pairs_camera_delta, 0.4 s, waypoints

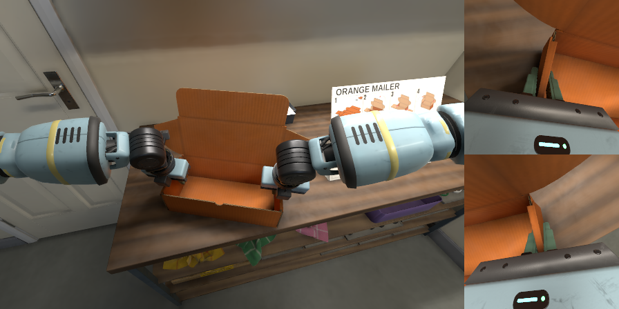R 136 108 547, 6 44 89, 99 11 -12, 9. L -170 80 578, 6 44 90, 99 11 -12, 18. Base. Camera 1318, 0 -72 -69

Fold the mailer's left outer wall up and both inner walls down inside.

R: position x=+0 y=+0 z=+1 rotation rx=-0.4 ry=+0.4 rz=-0.4 grip=-9 | L: position x=-1 y=+0 z=+0 rotation rx=+0.0 ry=+0.1 rz=+0.0 grip=-18 | base forward=+0 left=+0 turn_left=+0.0
